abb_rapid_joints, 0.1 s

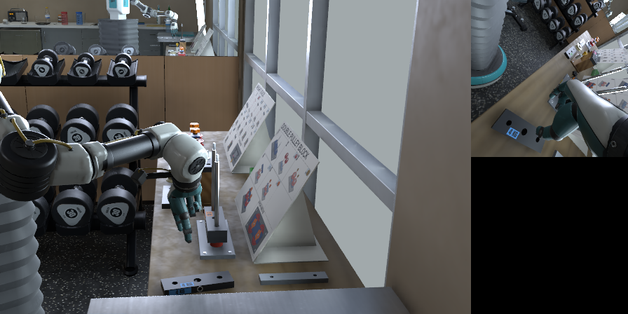R joints -4 60 103 84 -72 -66, 380 -424 117, 9 -16 -98, 33 94 -12, 47, tips 15 5 124, 15 89 125, 7 44 74, -10 40 66, -21 39 60. Torso joints 447. Base. Camera -232 -1422 661, 58 76 -30, 80 -60 2
MoveAbsJ [-4.2,60.3,102.6,83.6,-71.5,-66.4], vmax, fine, tool0;
g_MoveTo 46.5;
Set_thumb [15.5,4.7,123.9];
Set_index [15.2,88.8,125.3];
Set_middle [6.6,43.5,74.1];
Set_ring [-10.1,40.5,66.0];
Set_little [-21.0,39.2,59.6];
Set_torso [447.2];
Set_base [0.0,0.0,0.0];

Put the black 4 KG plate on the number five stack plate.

MoveAbsJ [-4.7,62.3,90.3,94.9,-67.2,-81.9], vmax, fine, tool0;
g_MoveTo 46.7;
Set_thumb [15.5,4.4,123.9];
Set_index [15.3,89.0,125.3];
Set_middle [6.6,43.5,74.2];
Set_ring [-10.1,40.5,66.1];
Set_little [-21.4,39.2,58.9];
Set_base [0.0,0.1,0.0];
